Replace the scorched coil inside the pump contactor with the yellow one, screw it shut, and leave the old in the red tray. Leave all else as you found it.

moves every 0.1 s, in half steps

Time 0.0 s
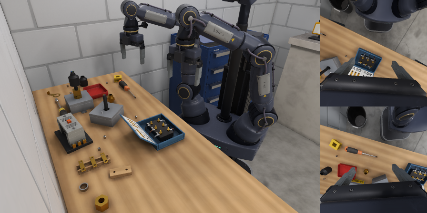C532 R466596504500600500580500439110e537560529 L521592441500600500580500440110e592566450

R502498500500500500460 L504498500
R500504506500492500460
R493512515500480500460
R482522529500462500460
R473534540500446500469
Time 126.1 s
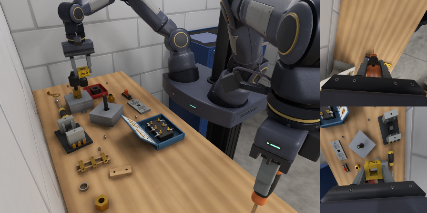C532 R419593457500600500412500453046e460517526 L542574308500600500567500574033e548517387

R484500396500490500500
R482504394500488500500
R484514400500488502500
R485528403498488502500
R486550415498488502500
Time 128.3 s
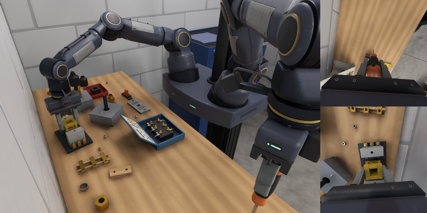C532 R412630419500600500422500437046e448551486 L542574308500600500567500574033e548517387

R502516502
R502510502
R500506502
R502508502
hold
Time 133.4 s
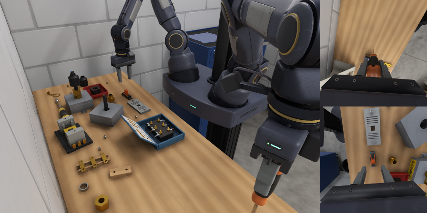C532 R455622503500600499422500437044e483504547 L542574308500600500567500574033e548517387

R504528504
R502508502
hold
hold
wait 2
R500498500
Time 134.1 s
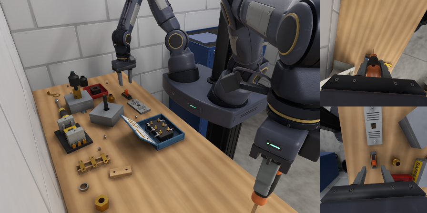C532 R455626503500600500422500437044e479507547 L542574308500600500567500574033e548517387

hold
hold
hold
R502524502
R502548502
R502562500
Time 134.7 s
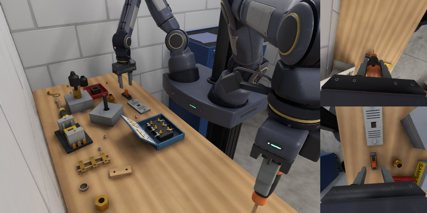C532 R455631503500600500422500437044e474510546 L542574308500600500567500574033e548517387

R502566500
R502554500
R500538502
R500518502
hold
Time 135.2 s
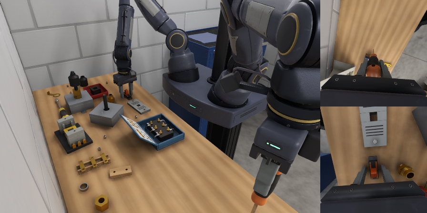C532 R455644503500600500422500437044e463518542 L542574308500600500567500574033e548517387

hold
R502500502500500500471
hold
hold
hold
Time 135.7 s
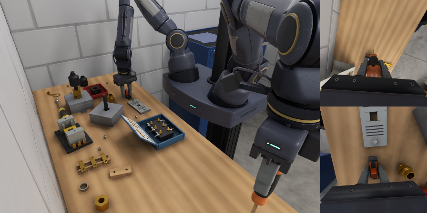C532 R455644503500600500422500437024e463518542 L542574308500600500567500574033e548517387

hold
hold
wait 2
R502472500e521486514
R502442500e546466522
R500414498e571448521
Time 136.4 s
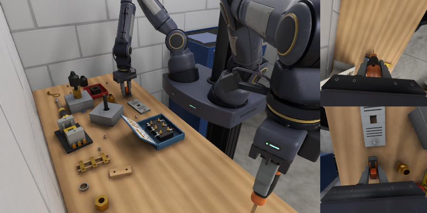C532 R455638503500600500422500437024e468514545 L542574308500600500567500574033e548517387

R496398494e581444516
R490398479e570456507
R481408460e546472498
R471426440498500498500
R462442421496500498500
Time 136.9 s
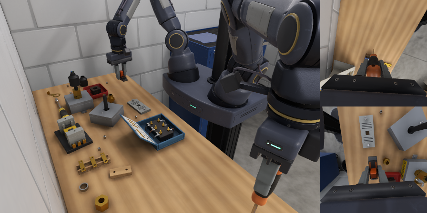C532 R451613494500600499422500437024e483504546 L542574308500600500567500574033e548517387

R457466412496500498500
R455482408
R455492406498500498500
R453496404496500498500e426548446
R451498404e432550441
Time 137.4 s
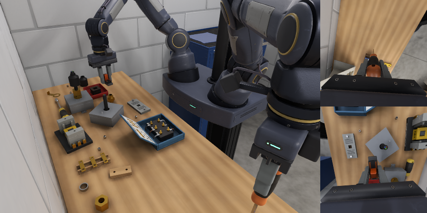C532 R438608468503600497422501437024e464514534 L542574308500600500567500574033e548517387

R453498408496500500500e445548436
R453496404e451548428
R453496404496500500500e458550423
R453498406e464552419
R453498406496500500500
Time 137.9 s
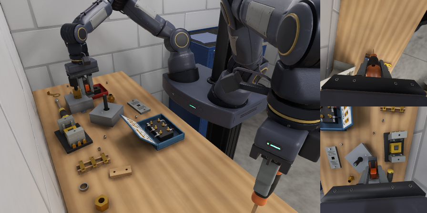C532 R424608442505600495422500437024e452527515 L542574308500600500567500574033e548517387

R453502406496500500500
R457510412496500500500
R463536427496500500500
R470558442
R482564469498500500500
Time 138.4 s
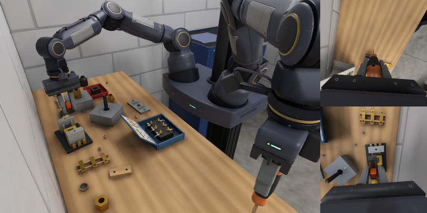C532 R413616420506600493422500437024e448544492 L542574308500600500567500574033e548517387

R493552489
R496528500
hold
hold
hold
R502498504
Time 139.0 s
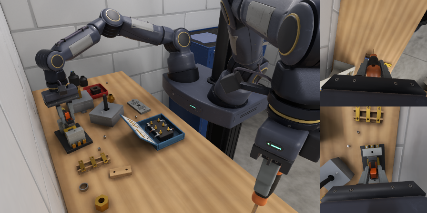C532 R412623418506599492422500437024e447548489 L542574308500600500567500574033e548517387

hold
R500502504
R500506502
R502508502
R502506504e494514502
